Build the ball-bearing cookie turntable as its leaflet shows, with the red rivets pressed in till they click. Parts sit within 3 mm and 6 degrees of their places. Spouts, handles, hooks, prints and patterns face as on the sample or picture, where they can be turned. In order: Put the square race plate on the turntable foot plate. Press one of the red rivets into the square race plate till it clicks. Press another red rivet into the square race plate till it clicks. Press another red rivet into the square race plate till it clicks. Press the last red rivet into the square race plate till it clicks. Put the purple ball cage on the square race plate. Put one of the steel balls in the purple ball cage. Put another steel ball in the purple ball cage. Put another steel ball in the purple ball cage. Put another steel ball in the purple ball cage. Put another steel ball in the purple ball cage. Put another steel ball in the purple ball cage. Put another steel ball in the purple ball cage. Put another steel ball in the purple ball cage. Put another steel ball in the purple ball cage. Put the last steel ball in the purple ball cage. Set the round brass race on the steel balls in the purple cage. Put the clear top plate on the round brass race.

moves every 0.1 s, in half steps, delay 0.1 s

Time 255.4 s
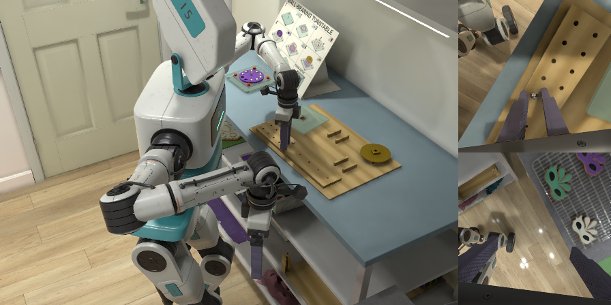C538 R514754472500600500481500402128e442694450 L545794635501600500536500593023e518721705

hold
hold
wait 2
L498480501
L498458507
L490450533500506500500
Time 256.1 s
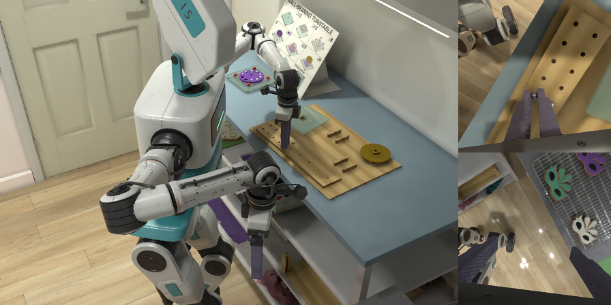C538 R514754472500600500481500402128e442694450 L544791635501600500536500593011e517720706

L482456565500514500500
L474474588500518500500
L470492599501520502500
L469500604501520502500
L469500604501520502500e379516517
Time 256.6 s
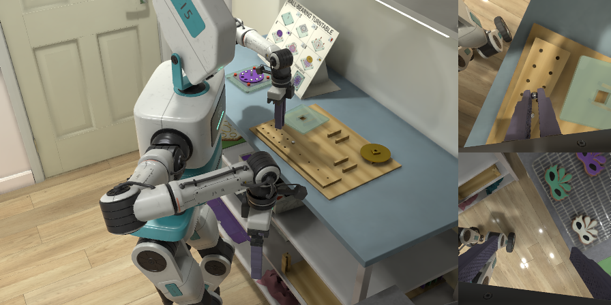C538 R514754472500600500481500402128e442694450 L539784656501600499549500587011e489721717

L471500603501520502500e391518506
L471502603503520500500e399522497
L471502603503520500500
L469500604503522500500
L469500604500522500500
